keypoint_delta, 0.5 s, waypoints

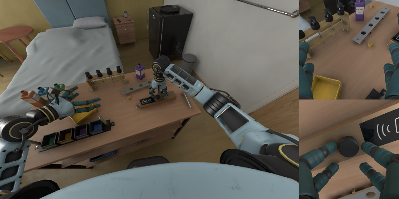R 53 512 400, 0 100 0, -100 0 4, 34, tips 19 -25 131, 19 25 131, -19 25 131, -19 -25 131. L -298 377 277, 36 44 82, 89 9 -44, 112, tips 19 66 131, 19 -66 131, -19 -66 131, -19 66 131. Base. Camera 569, 0 82 57, 100 0 0

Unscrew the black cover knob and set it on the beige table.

R504500500495500488508501512t500500500i500500500m500499500r500500500 L500500500500500500500500500 B500500500
